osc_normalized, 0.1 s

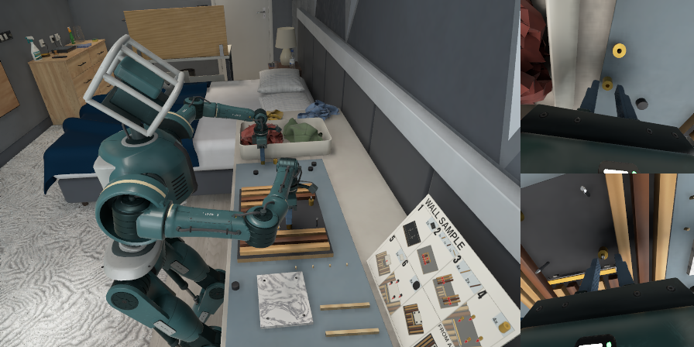R 457 47 84, 0 0 -100, -1 -100 0, 27. L 389 562 52, 0 0 -100, -2 -100 0, 30. Base. Camera 355 -888 858, 1 85 -53, 100 -4 -5

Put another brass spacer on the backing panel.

[-0.056, -0.133, 0.044, 0.000, 0.000, 0.000, 0.50, 0.003, 0.002, -0.038, 0.000, 0.000, 0.000, 0.46, 0.000, 0.000, 0.000]
